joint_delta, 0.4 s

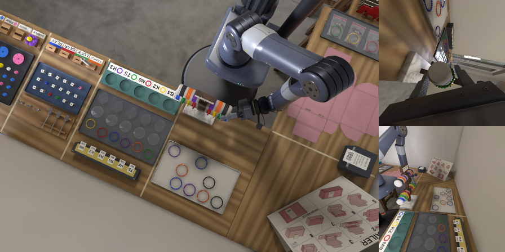R joints -57 57 118 112 -74 61, 344 72 132, 56 -77 -32, 50 1 87, 64. Torso joints 541. Base. Camera 512 -11 1108, -6 -4 -100, -41 91 -1

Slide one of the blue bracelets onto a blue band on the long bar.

R494500491508496492513
